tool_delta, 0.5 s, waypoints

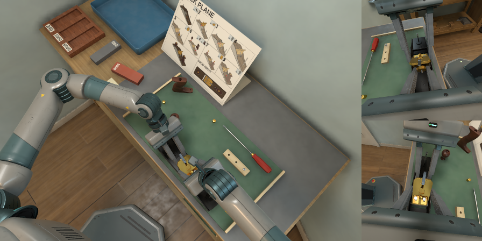R 28 933 213, -32 87 39, 77 0 63, 60. L -1 952 248, 42 75 -51, -78 0 -63, 31. Base. Camera 1012, 0 92 40, 100 0 0

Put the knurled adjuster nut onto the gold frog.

R501500500500500500490 L499503502535500531490 B500500500
